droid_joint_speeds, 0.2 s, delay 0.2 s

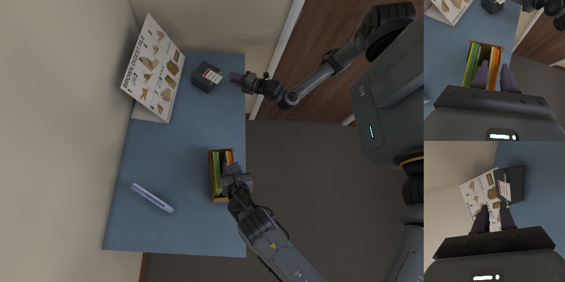R joints -12 27 -37 114 71 -30 -84, 450 -334 964, 82 -49 -31, -26 16 -95, 26. L joints 92 60 -116 114 -24 16 -117, 452 120 1050, 10 -75 -65, -99 -13 0, 30. Torso joints 519. Base. Camera 529 342 1828, 0 -38 -93, -100 -5 2

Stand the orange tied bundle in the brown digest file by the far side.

[0.00, 0.00, 0.00, 0.00, 0.00, 0.00, 0.00, 0.72, 0.02, -0.15, 0.08, -0.30, -0.06, 0.20, 0.02, 0.65, 0.000, 0.000, 0.000, 0.00]
